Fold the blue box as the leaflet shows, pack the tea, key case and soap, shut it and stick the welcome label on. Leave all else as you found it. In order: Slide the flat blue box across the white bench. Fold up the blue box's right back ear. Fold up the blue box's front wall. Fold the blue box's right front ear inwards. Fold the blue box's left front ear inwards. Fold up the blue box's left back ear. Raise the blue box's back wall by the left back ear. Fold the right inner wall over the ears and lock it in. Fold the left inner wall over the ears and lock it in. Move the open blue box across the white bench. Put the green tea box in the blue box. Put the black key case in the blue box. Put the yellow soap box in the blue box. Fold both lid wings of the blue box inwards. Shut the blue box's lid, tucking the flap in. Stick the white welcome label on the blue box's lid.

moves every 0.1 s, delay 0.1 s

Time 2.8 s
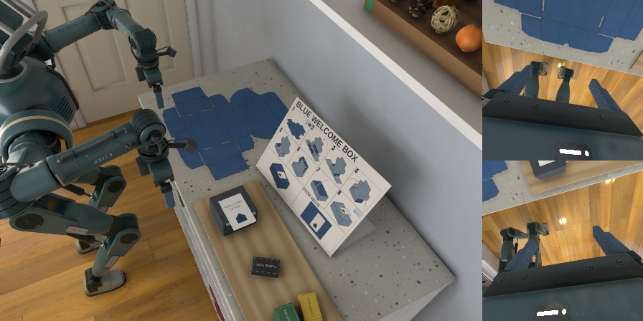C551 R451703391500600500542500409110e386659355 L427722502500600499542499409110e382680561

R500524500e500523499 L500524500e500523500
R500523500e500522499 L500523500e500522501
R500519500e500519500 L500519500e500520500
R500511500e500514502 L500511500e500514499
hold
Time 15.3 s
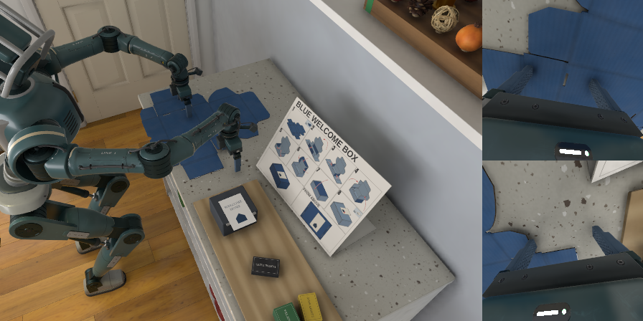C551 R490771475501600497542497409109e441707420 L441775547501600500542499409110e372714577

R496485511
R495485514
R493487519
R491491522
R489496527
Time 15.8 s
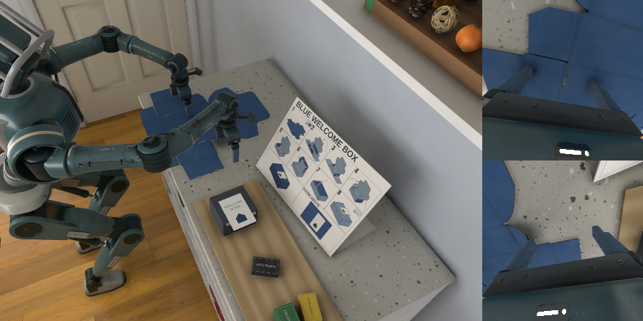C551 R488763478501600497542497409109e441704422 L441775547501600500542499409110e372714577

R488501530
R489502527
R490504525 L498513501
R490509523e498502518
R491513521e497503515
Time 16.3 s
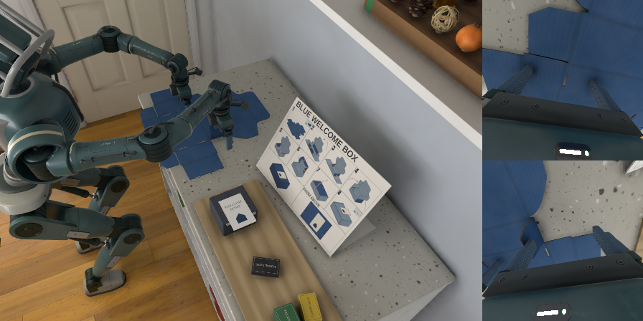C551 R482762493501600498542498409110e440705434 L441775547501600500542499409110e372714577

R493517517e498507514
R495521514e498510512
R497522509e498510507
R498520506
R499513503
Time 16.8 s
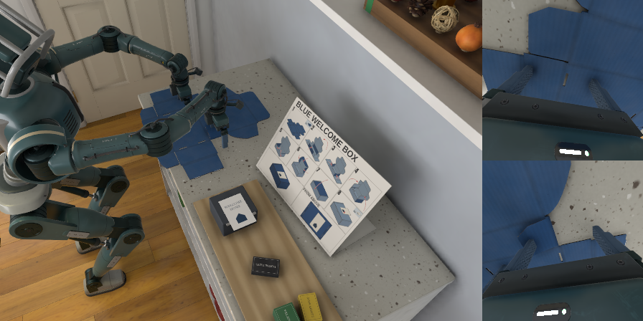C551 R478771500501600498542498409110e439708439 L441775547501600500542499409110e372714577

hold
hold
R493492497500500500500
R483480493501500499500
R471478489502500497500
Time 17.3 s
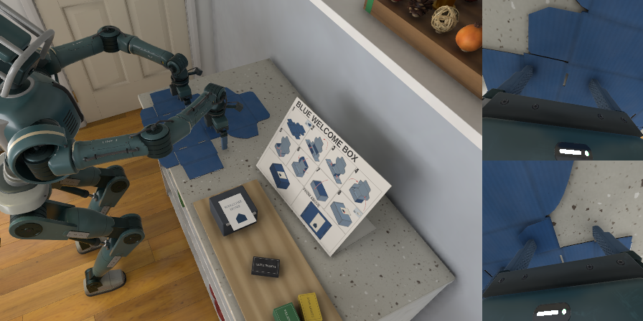C551 R476770500501600500542499409110e440707433 L441775547501600500542499409110e372714577

R461485486502500496500e503483461
R453491484503500494500e501485461
R446496482503500493500e499489463
R441500480504499493500e497491467
R440503479504499493500e496492474
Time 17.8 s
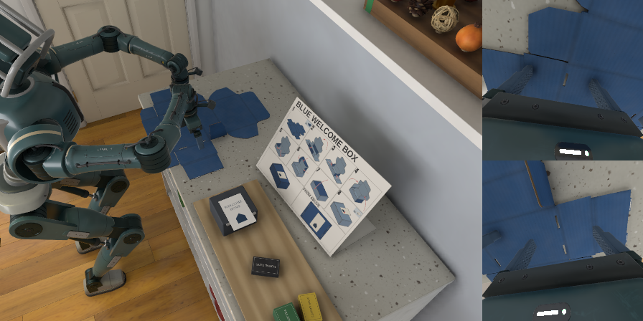C551 R451764491513599505542499409110e441700413 L441775547501600500542499409110e372714577

R441504479503500493500
R440505479503500493500
R447513481504500493500
R459527485504500493500
R475535492503500495500
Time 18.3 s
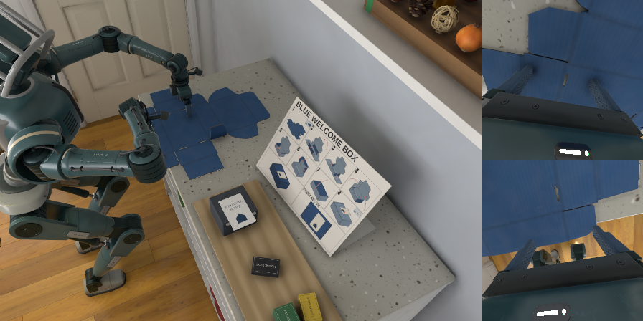C551 R423767480526596512542499409110e440700408 L441775547501600500542499409110e372715577

R492533498501500498500e502519511
R505523503e501509506
R512511505
R511501505
R506494502
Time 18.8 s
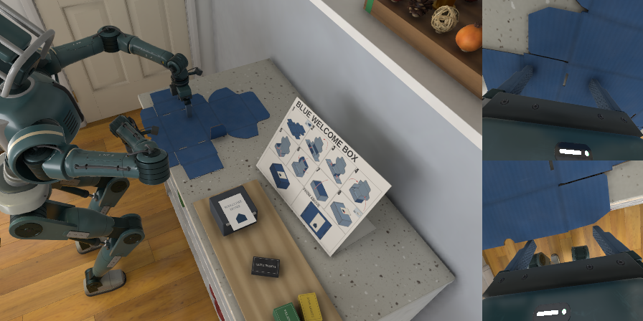C551 R419780479531594514542500409110e441707412 L441775547501600500542499409110e372714577

R505488503
R506484503
R509481504
R511480506
R514480508
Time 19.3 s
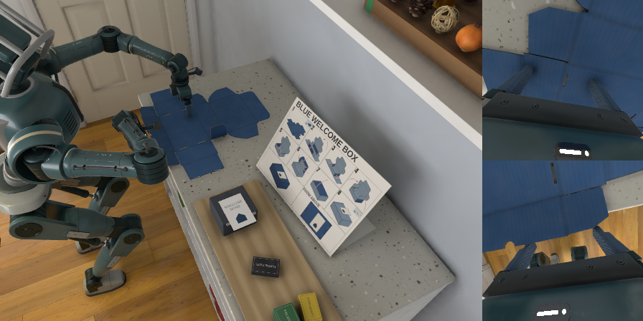C551 R421774480530594514543499410110e441703410 L441775547501600500542499409110e372714577

R517482509
R519484510
R521488510
R522490510500502500500
R523492510499502502500
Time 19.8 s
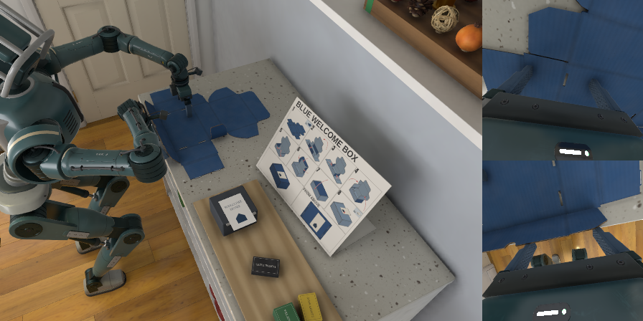C551 R429764484530594514543500410110e440698408 L441775547501600500542499409110e372714577

R523495510498501504500e499495506
R524497511497501505500
R523500510498501504500
R521504509498501504500
R516507507498501504500
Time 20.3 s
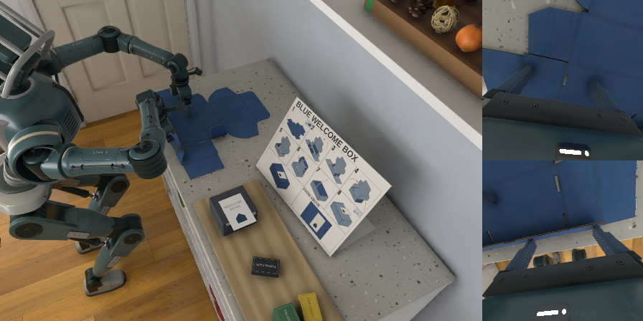C551 R439763489523597511543500410110e440698411 L441775547501600500542499409110e372715577

R512507505
R508506503499501501500
hold
hold
hold
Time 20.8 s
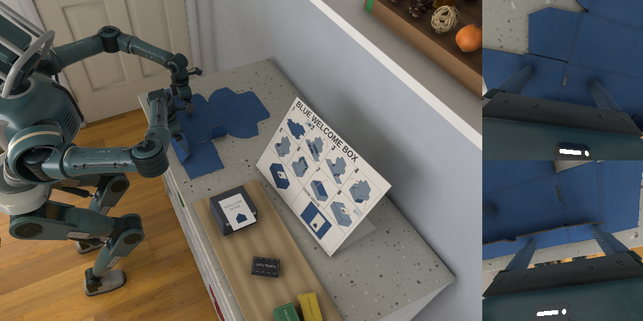C551 R443765491519598508543500410110e440699413 L441775547501600500542499409110e372715577

R487498493501500497500
R471495485502500495500
R467499478502500496500e497494482
R473504473501500497500
R485507466502500496500
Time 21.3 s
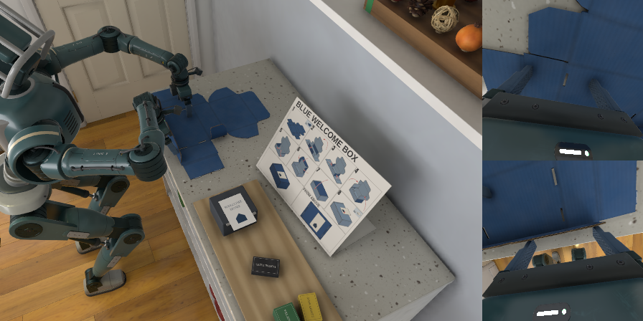C551 R434764485524596511543500410110e440698408 L441775547501600500542499409110e372715577

R498509461502500495500
R511510461501500497500
R520510464501500498500
R528509468
R531507473e482503470
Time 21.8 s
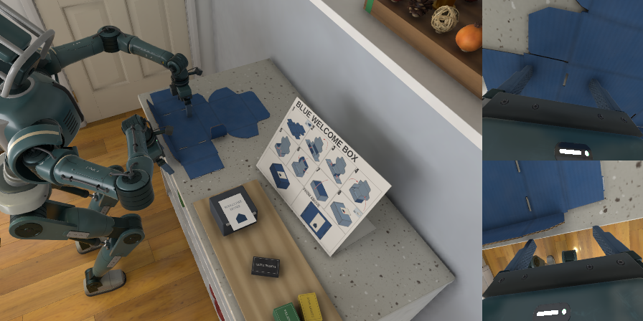C551 R434768465531594515543500410110e433702386 L441775547501600500542499409110e372714577

R531501487499500500500
R528495501
R525491511
R523490518
R517491526
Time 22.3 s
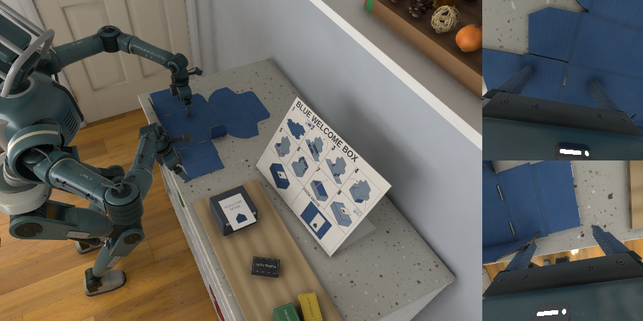C551 R450767461530594514543500410110e431701382 L441775547501600500542499409110e372714577

R510493531
R502496532
R495499530e511495531
R488501526e508493527
R484502523e507498523
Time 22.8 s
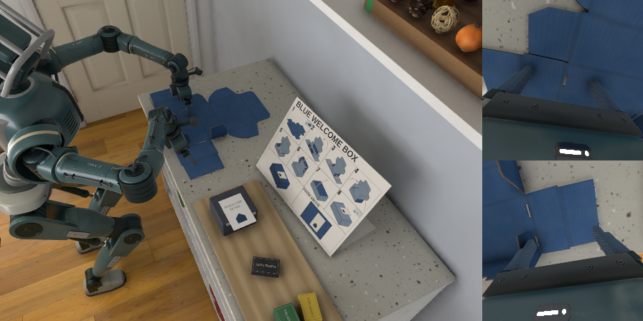C551 R453764475531594514543499410110e437699395 L441775547501600500542499409110e372714577

R481505517e505500519
R480507512
R481507506
R483506503
R490504501
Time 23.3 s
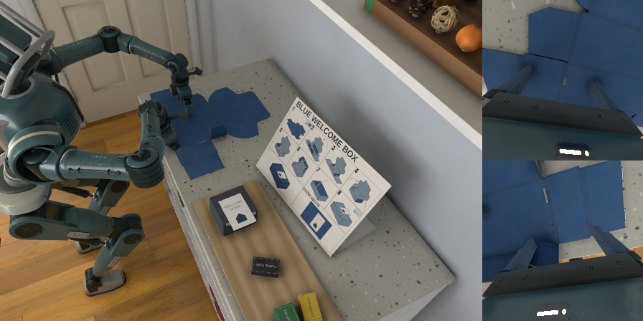C551 R443766483531594514543499410110e439698404 L441775547501600500542499409110e372715577

hold
hold
hold
R512502507497500506500
R524503513494500512500
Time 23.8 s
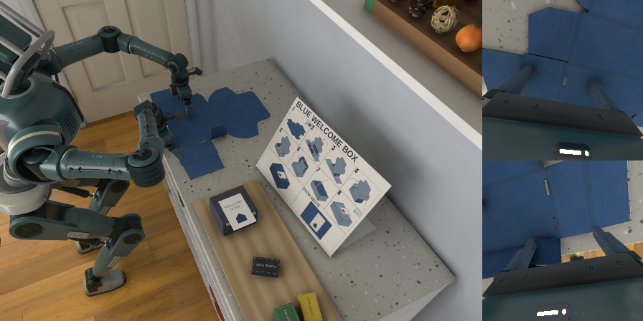C551 R440767483530594514543499410110e439699406 L441775547501600500542499409110e372715577

R528504515493500514500
R527506514493500514500
R523512511494500514500
R517518508494500512500
R510517504496500507500
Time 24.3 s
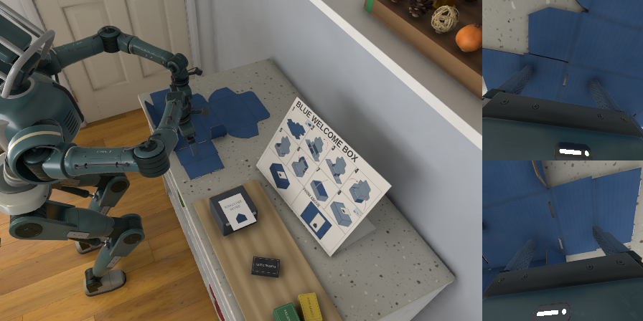C551 R454771490504600502543500410110e441704418 L441775547501600500542499409110e372715577

R504513502 L498510501
R501511500 L496495502
R501512500 L491481506500500499500
L478479517501500497500
L463490528502500496500
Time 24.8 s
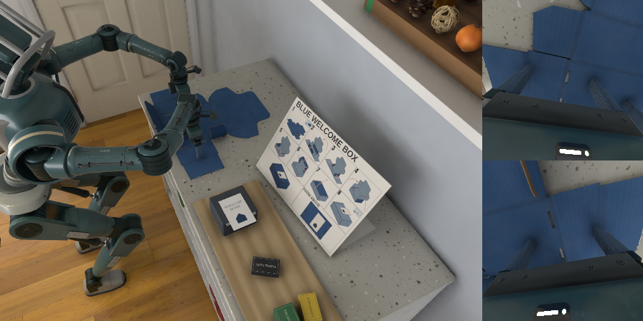C551 R455774491500600500543500410110e441706420 L439771548502600500542499409110e370713579

L455498534502500496500
L454500534502500496500
L454501533503500496500
L452501530503500495500
L450503517504500493500
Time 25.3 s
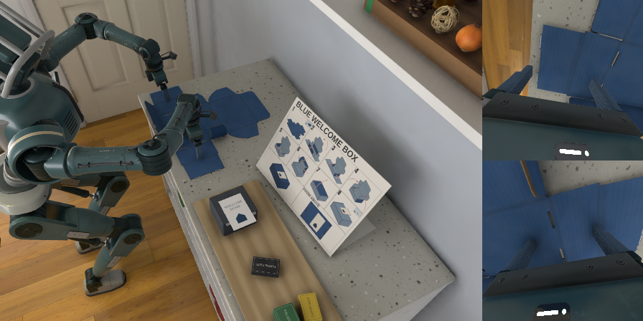C551 R455774491500600500543500410110e441706420 L413768566511599505542500409110e337711599

L451505501505500490500
R501512500 L460507487506500486500
L474508477508500483500
L495509470509500481500e501508500
L513506471508500481500e523510498
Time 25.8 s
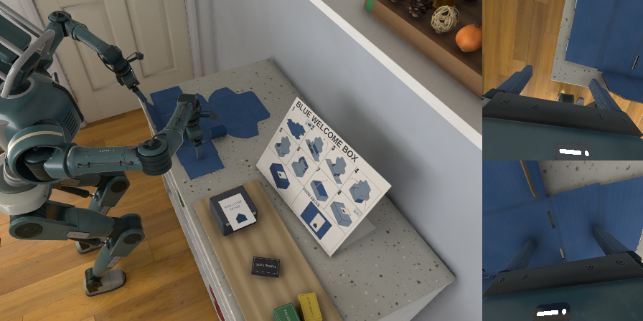C551 R455774491500600500543500410110e441706420 L392771561536592518543501410110e318714601

L521498487505500487500
L521490504
L523485509
L526485505
L529486496
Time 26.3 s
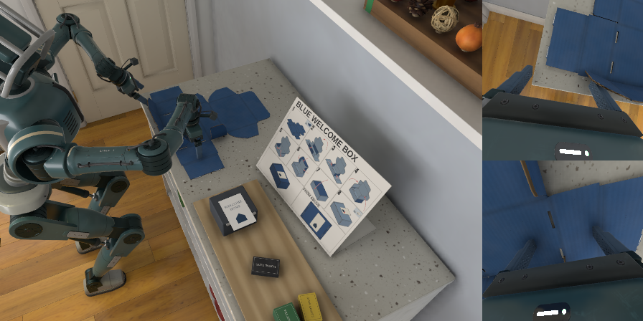C551 R455774491500600500543500410110e441706420 L402767558549584524543500410110e327714601

L528488488
L524492480
L519497477
L513501474
L507504474
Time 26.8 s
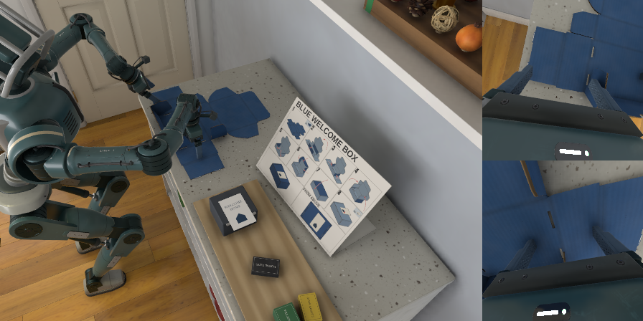C551 R455774491500600500543500410110e441706420 L414762551549584524543500410110e342713597

L501508475
L497510478
L494510482e513504493
L493510487e509502495
L495507493
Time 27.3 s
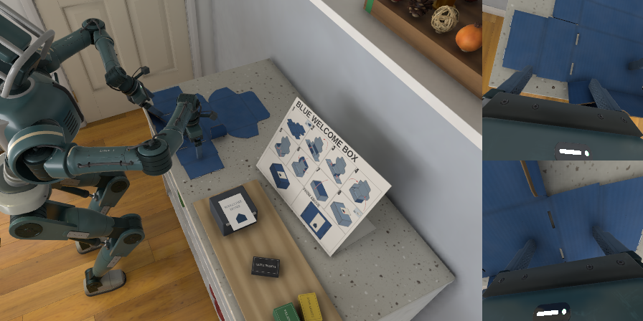C551 R455774491500600500543500410110e441706420 L414766538549584524543500410110e354716591

hold
hold
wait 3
L502502500
hold
L502502501
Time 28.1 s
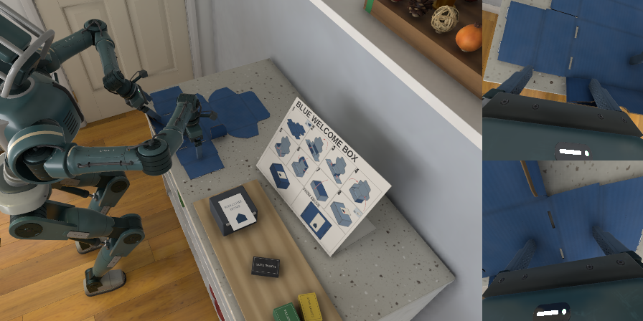C551 R455774491500600500543500410110e441706420 L413767536549584524543500410110e355716591

hold
hold
R500512499 L513501506497500509500
L526500512493500517500
R500512498 L531498514491500520500
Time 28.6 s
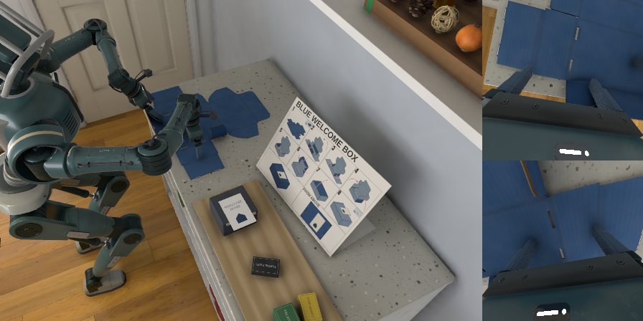C551 R455774491500600500543500410110e441706420 L416767538542588521543501410110e355715591

R499512497 L530498514491500520500
L529499518491500519500
L528499525491500518500
L524502534493500515500
L519505541495500511500
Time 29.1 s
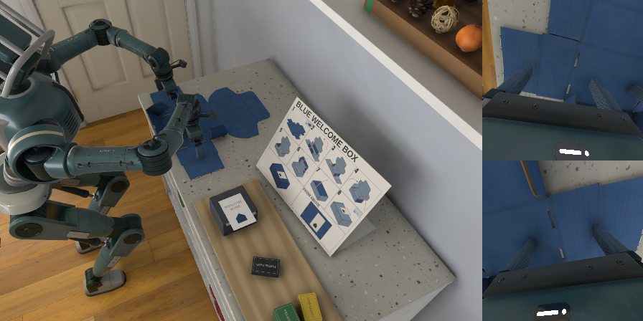C551 R455774491501600500543500410110e441706419 L432766549508600504543500410110e363712586

L513507543498500507500
L510507542500500503500
L508507542
L507508543
L506508542501500501500
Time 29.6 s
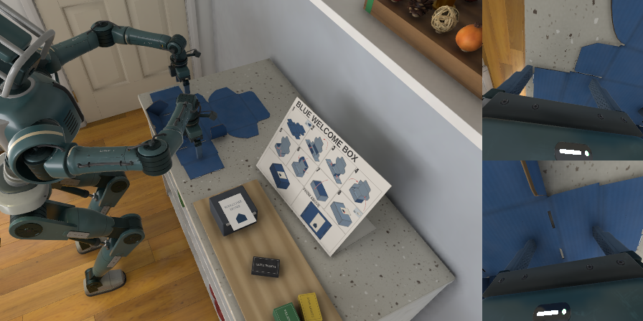C551 R455774491501600500543500410110e441706419 L437769572500600500542500409110e365713584

L506508538
L505510522501500500500
L502513507
L501512500
L501509499
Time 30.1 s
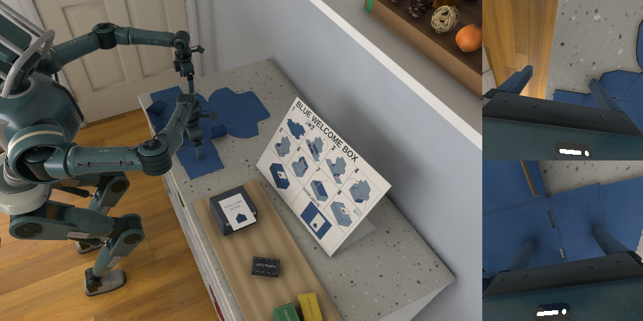C551 R455774491501600500543500410110e441706419 L439775585499600501542501409110e365715584

L503505496
R499512497499501501500 L505504493
L506504490
L505503491
L503500494
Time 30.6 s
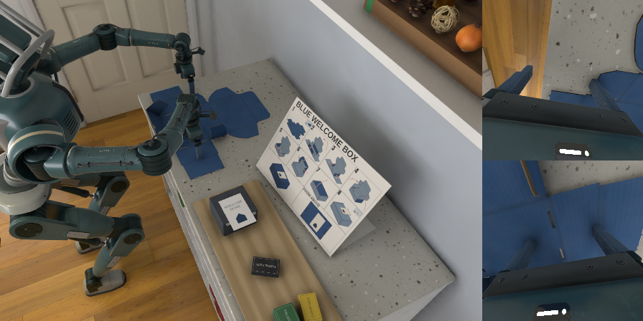C551 R455774491500600500543500410110e441706419 L440775583500600501543501410109e366716583

L502497495
L503492495
L503488494
L504486493
L505485491
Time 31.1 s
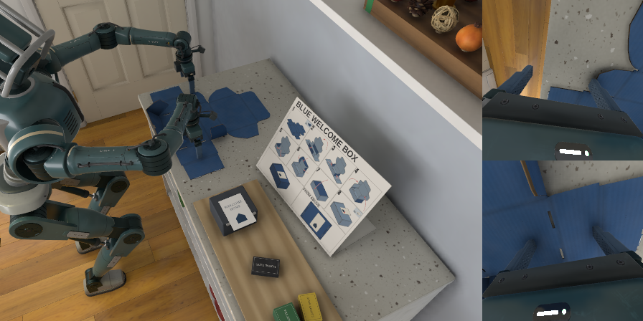C551 R455774491500600500543500410110e441706419 L440771582499600502543503410109e367714583

L506484489
L506485486
L508487482
L510491478
L512496473
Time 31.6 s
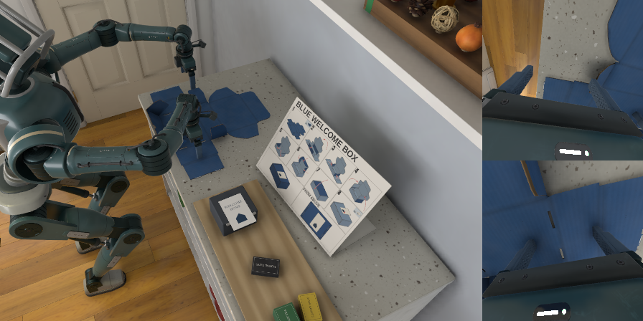C551 R455774491500600500543500410110e441706419 L443762577499600502543502410108e369710581

L514501470
L513501474
L512503476
L511509478
L510514479
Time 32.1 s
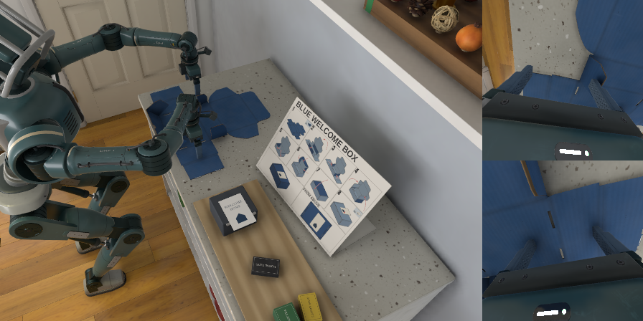C551 R455774491500600500543500410110e441706419 L450763562499600501543502410110e377711572

L508518483
L506520487
L505521491
L503520494
L502513497
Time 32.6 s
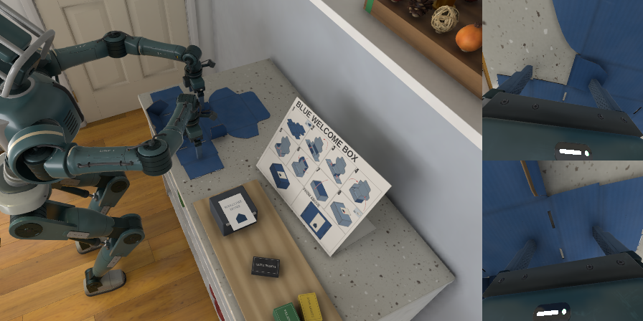C551 R455774491500600500543500410110e441706419 L453772556499600501543502410110e380714568

hold
hold
L502493498500488500500
L503481496500475500500
L502477496501468501500
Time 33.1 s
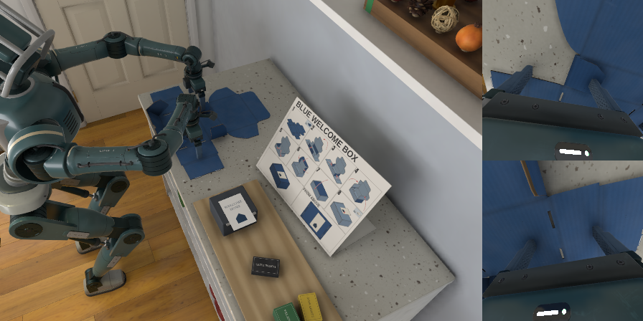C551 R455774491500600500543500410110e441706419 L453769554500600500558500418110e380714568

L500482496500465502500
L500488496500464502500
L500493497500464503500
L500496497500464503500
L499499499501464503500
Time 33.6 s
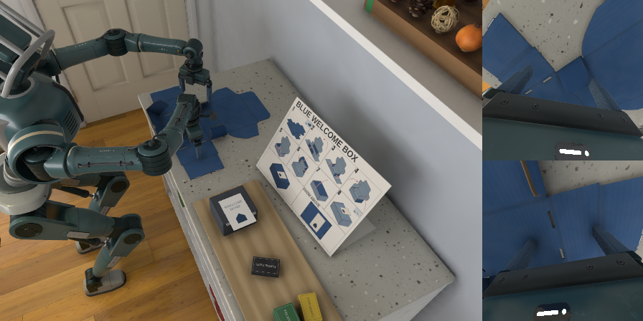C551 R455774491500600500543500410110e441706419 L453762552496600498596503472110e382711565

L499502498501465503500
L499504498501465504500
L499506498501465504500
L499507499502467504500
L496503498500479506500
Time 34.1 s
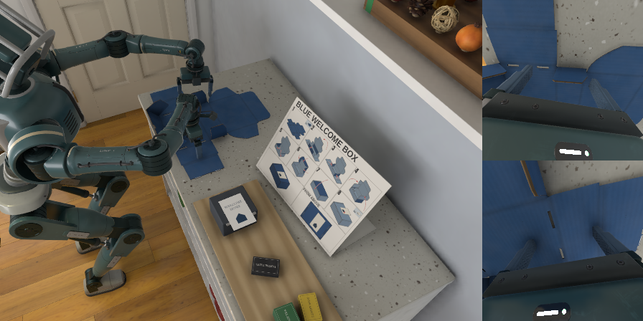C551 R455774491500600500543500410110e441706419 L452764551491600496595509531110e383711564

L493497496498493507500
L492492496498499505500
L491490496
L487488494
L482486491
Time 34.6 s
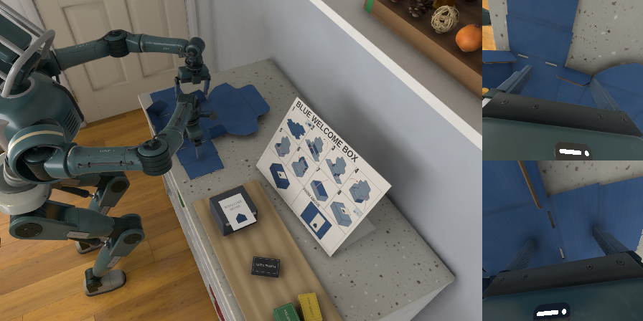C551 R455774491500600500543500410110e441706419 L447759549485599493589516542110e382710565

L478488490
L475492489
L473497488
L473502487
L473508487
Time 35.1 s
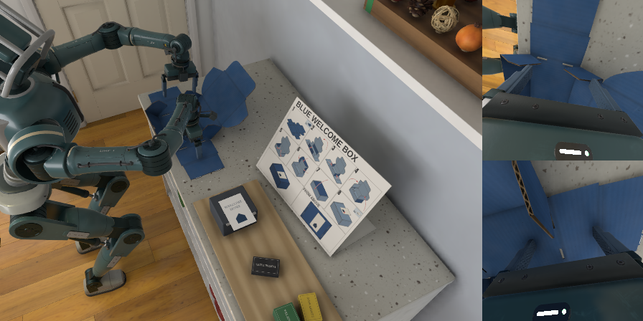C551 R455774491500600500544500410110e441706419 L437754544487599494589515542110e376708573

R500509498 L475513489499501502500
R500494499e500493501 L483517493500501500500
R501479501e499485501 L492518497501501498500
R502479502 L496516499500501499500
R501492501500501500500
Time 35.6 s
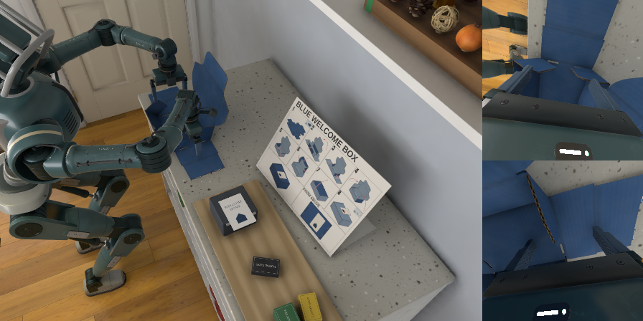C551 R455769491500600500543500410110e441703419 L429755540494600497590506542109e370709580

hold
L498513500498500505500
hold
hold
R502479500500500500460 L499513501499501503460
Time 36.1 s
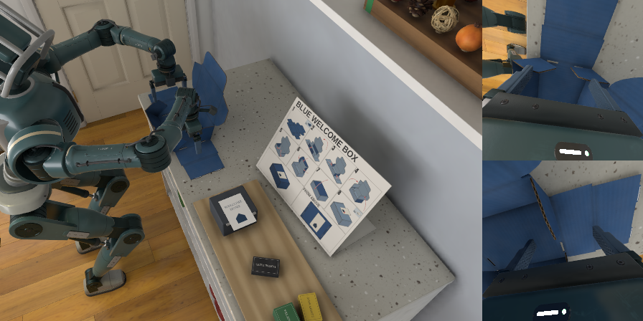C551 R455768491500600500542500409110e441702419 L429755540495600497590505543109e369710581

R503458497500500500460 L500514501499501502460
R507457487500500500460 L500514500500501501460
R513470474 L500514499501501499460
R519485462e495493468 L500514499501501498460
R521495455e494498464 L499514499501500498460
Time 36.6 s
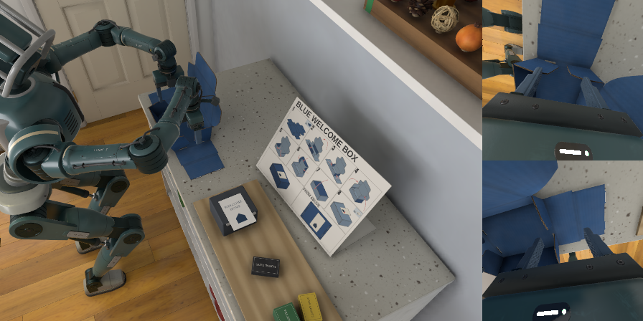C551 R460750481500600500542500409070e439695409 L430757540497600498591503542067e369710581

R522500453e493502464 L499514499501500498463
R522503453499499500500 L499514499501500498500
R520512454499497500500 L498514499
R518521456499495500500 L497513499
R516530461499492500500 L497513499
